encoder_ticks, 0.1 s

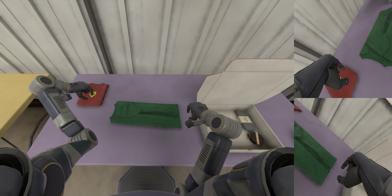R joints 70 -11 -48 133 13 -83 -28, 395 -237 152, 17 0 -99, 98 8 17, 12, tips 15 28 125, 15 67 126, 7 44 74, -10 40 66, -22 40 59. L joints 25 38 15 81 30 -101 -64, 529 371 151, 9 0 -100, -81 58 -7, 13, tips 15 -27 125, 15 -67 125, 6 -44 74, -10 -40 66, -21 -39 59. Torso joints 567. Base. Camera 108 1 676, 61 0 -79, 0 -100 0
2847,1917,1498,3557,2193,1104,1734,12,15,28,125,15,67,126,7,44,74,-10,40,66,-22,40,59,2333,2480,2215,2971,2390,904,1317,13,15,-27,125,15,-67,125,6,-44,74,-10,-40,66,-21,-39,59,567,0,0,2048

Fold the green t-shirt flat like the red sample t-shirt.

2851,1925,1490,3560,2194,1096,1743,12,15,28,125,15,67,126,7,44,74,-10,40,66,-22,40,59,2335,2483,2213,2972,2391,900,1320,13,15,-27,125,15,-67,125,6,-44,74,-10,-40,66,-21,-39,59,542,0,0,2048
